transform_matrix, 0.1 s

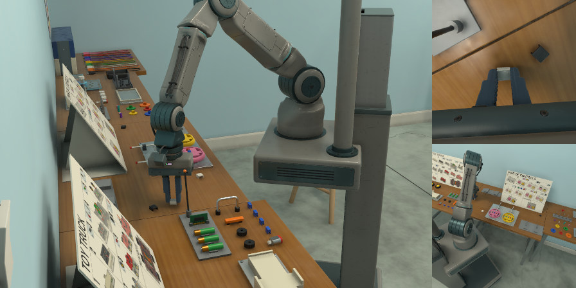R 348 412 26, -1 0 -100, 99 15 -1, 17. Base. Camera -94 1601 674, 24 -90 -37, -97 -25 -3
matrix: -0.151 0.988 -0.008 0.348 0.989 0.151 0.004 0.412 0.005 -0.007 -1.000 0.026; gripper: 0.017
base: 0.000 0.000 0.000

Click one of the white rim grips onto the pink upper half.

matrix: -0.160 0.987 -0.008 0.348 0.987 0.160 0.004 0.404 0.005 -0.007 -1.000 0.051; gripper: 0.007
